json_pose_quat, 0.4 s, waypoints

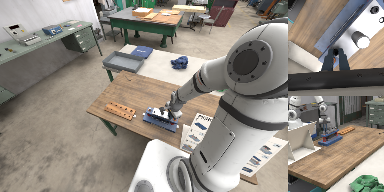R 349 145 143, 1 0 -100, 67 74 1, 11. Base. Camera -8 182 766, 56 26 -79, 42 -91 0
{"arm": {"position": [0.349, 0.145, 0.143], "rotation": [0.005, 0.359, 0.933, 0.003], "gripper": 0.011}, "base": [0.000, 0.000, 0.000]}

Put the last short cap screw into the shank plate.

{"arm": {"position": [0.349, 0.146, 0.144], "rotation": [0.005, 0.501, 0.865, 0.002], "gripper": 0.000}}
